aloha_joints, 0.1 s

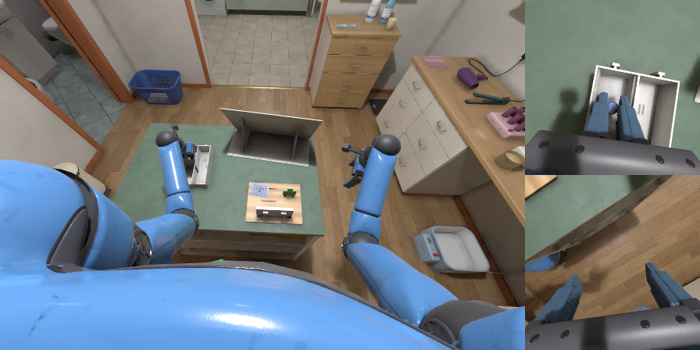R joints 7 23 95 7 -111 96, 578 -253 115, 13 9 -99, 98 -18 11, 94. L joints 31 19 87 7 -82 164, 573 478 58, 41 10 -91, 25 -97 1, 17. Torso joints 739. Base. Camera 98 15 790, 51 11 -86, 22 -98 0
[0.542, 0.325, 1.519, 0.130, -1.424, 2.862, 0.18, 0.124, 0.395, 1.656, 0.114, -1.932, 1.673, 1.00, 0.739, 0.000, 0.000, 0.000]

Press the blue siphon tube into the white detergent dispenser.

[0.542, 0.324, 1.502, 0.131, -1.406, 2.860, 0.00, 0.124, 0.395, 1.655, 0.113, -1.932, 1.673, 1.00, 0.739, 0.000, 0.000, 0.000]
